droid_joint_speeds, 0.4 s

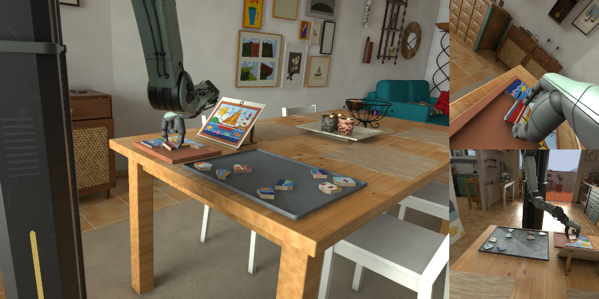R joints -56 18 73 43 -72 -71, 254 542 38, -8 14 -99, -49 86 16, 31, tips 19 22 149, 19 89 150, 8 54 76, -13 52 67. Torso joints 698. Base. Camera -23 -691 371, 36 89 -27, 93 -36 5

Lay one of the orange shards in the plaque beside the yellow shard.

[-0.01, 0.02, -0.04, 0.00, 0.02, -0.01, 0.86, -0.002, -0.013, 0.003, -0.001, 0.013, 0.002, 0.000, 0.000, 0.000, 0.000, 0.000, 0.000, 0.000, 0.000, 0.000, 0.000]
